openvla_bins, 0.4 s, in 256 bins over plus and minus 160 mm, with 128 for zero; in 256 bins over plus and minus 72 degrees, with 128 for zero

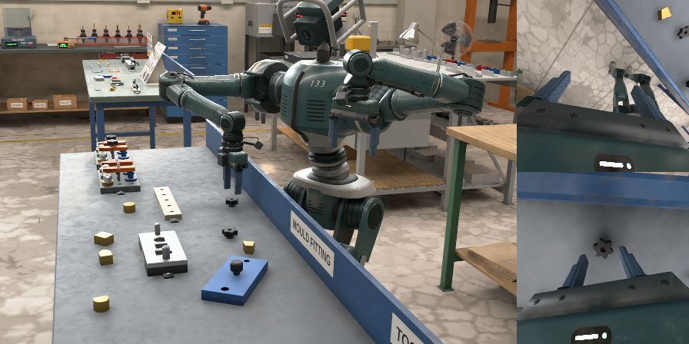R -81 49 2029, -2 96 27, 53 24 -82, 57. L 235 -62 1620, -2 96 27, -71 -20 67, 110. Base. Camera 666, 2 -96 -27

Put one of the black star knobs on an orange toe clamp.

126 155 134 128 128 128 132 128 128 128 128 128 128 255 128 128 128
